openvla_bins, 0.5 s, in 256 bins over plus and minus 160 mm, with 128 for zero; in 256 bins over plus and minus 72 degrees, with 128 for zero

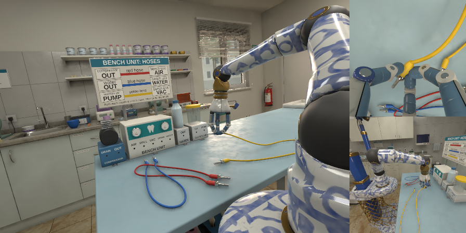R 193 69 718, -2 99 17, -13 17 -98, 5, tips 0 -15 145, 5 7 142, -4 7 144. Base. Camera 299, -12 -98 -16

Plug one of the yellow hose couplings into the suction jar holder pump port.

139 119 190 136 183 138 76 128 128 128 128 128 128 128 128 128 128 128 128
